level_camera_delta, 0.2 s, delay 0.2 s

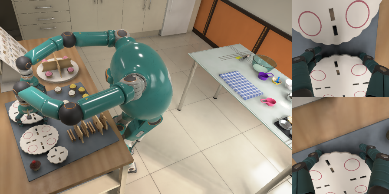R -534 950 916, 0 100 1, 96 0 29, 95, tips 0 -57 145, 12 55 146, -12 57 146. L -467 951 724, 0 100 -2, -93 -1 -37, 97, tips 0 59 145, 12 -55 147, -12 -56 147. Base. Camera 981, 9 69 72, 99 -13 0

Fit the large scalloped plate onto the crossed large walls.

R503481495499499500499i500500500m500498500 L499481506501502500496t500497500i500499500m500501500
